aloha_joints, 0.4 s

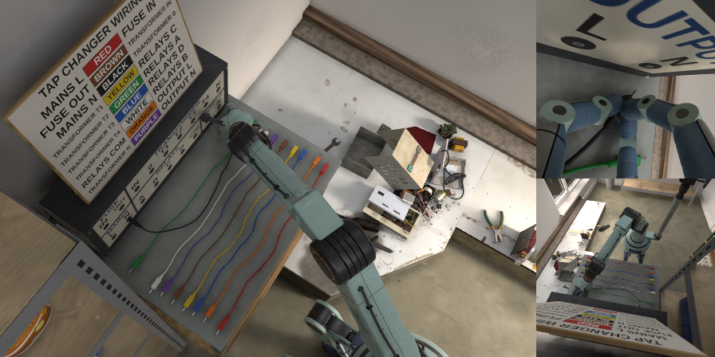R joints 22 28 70 -22 29 99, 690 -330 26, 52 -47 -72, -32 -88 35, 3, tips 0 -12 145, 3 2 141, -10 8 146. Torso joints 20. Base. Camera 298 244 1246, 16 -36 -92, -84 -54 7
[0.387, 0.494, 1.221, -0.389, 0.504, 1.726, 0.02, 0.000, -0.012, 0.145, 0.003, 0.002, 0.141, -0.010, 0.008, 0.146, 0.020, 0.000, 0.000, 0.000]

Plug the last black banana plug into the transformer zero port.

[0.388, 0.474, 1.212, -0.369, 0.531, 1.702, 0.00, 0.000, -0.004, 0.141, 0.002, 0.001, 0.141, 0.001, -0.004, 0.138, 0.020, 0.000, 0.000, 0.000]
